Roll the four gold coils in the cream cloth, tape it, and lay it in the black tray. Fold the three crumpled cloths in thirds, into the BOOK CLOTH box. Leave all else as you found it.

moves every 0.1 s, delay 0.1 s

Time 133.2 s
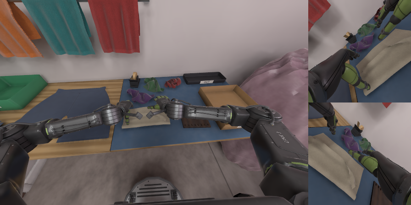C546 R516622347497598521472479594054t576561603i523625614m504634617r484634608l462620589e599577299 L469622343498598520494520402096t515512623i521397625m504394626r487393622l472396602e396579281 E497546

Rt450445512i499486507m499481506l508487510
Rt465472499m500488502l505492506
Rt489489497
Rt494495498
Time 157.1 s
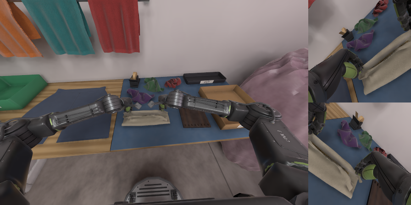C546 R519622352499600507478493597000t515541625i523550626m504550626r487547622l472549609e598575301 L468623349500600508494508400000t516455622i522444625m504447625r487449622l473447609e398577284 E497546

R501501491502501500500 L500500491
R501501490 L501501490502501501500
R501502489502500500500 L501501491
R501503490502500500500 L501501491502500500500
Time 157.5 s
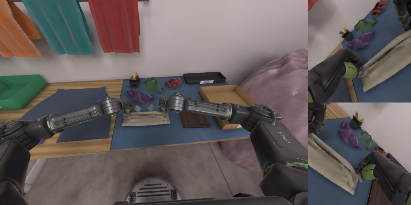C546 R519623348499600509478491597000t515541625i523550626m504550626r487547622l472549609e599577299 L468623346499600509493509401000t516455622i522444625m504447625r487449622l473447609e397578283 E497546

R500504490502500500500 L500502491502500500500
R500503490502500500500 L500504491502500500500
R501504490502500500500 L500504491502500500500
R502505491503500500500 L501504491502500500500
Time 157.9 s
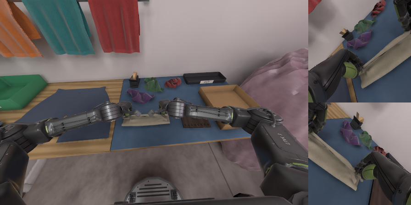C546 R519625344499599512478488597000t515541625i523550626m504550626r487547622l472549609e600579298 L468624342499599512493512401000t516455622i522444625m504447625r487449622l473447609e396579281 E497546

R501505491 L501505492502500501500
R501506492502500500500 L501506492502500501500
R501506492 L501505493502500500500
R501506493501500500500e501502498 L501505493
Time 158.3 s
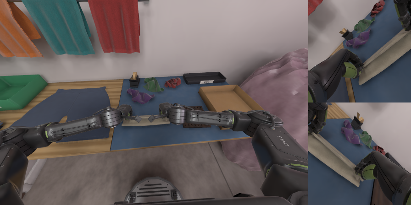C546 R520627341499599515478485596000t515541625i523550626m504550626r487547622l472549609e601581296 L468627339499599515493515401000t516456622i522444625m504447625r487449622l473447609e395581279 E497546

R500506494e501501499 L501505494501500500500
R500505495501500500500 L501504495
R500504495 L500503496
R501502497 L500501497
